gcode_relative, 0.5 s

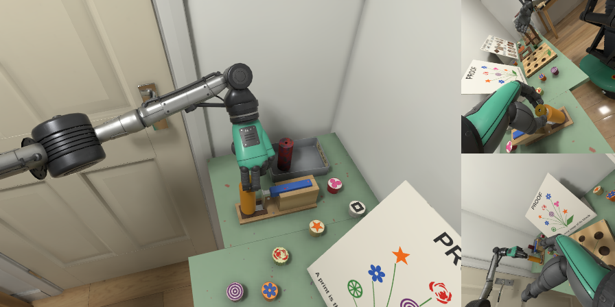R 440 -45 241, -13 99 10, 95 15 -26, 96, tips 15 -12 123, 21 106 124, 4 106 125, -13 107 122, -28 104 102. L 544 367 152, 0 1 -100, -5 100 1, 21, tips 16 -28 124, 23 -65 125, 7 -64 126, -10 -42 56, -22 -42 51. Base. Camera 473 -11 691, 7 65 -76, 98 -19 -7

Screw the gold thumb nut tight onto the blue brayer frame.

T2 G91 G1 X0.4 Y-0.8 Z-1.3 A0.2 B-0.5 C16.2 S24.0
T2 M100 (thumb) 0.8 13.0 3.3
T2 M100 (index) 0.9 -5.2 1.3
T2 M100 (middle) 0.1 -6.3 1.5
